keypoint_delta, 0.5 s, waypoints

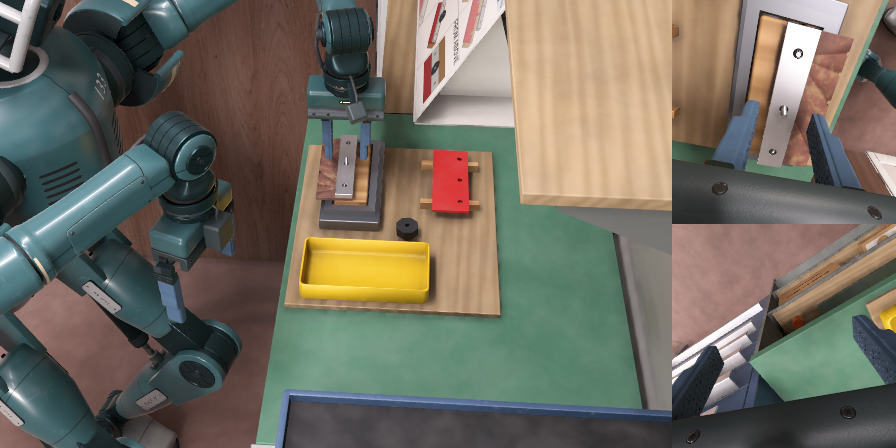R -177 888 826, 0 100 0, 41 0 91, 110. L 1 961 1156, -1 100 0, -100 -1 7, 42. Base. Camera 1049, -1 69 72, 100 2 0

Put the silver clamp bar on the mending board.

R500500500 L500522500506500500494500500 B500500500
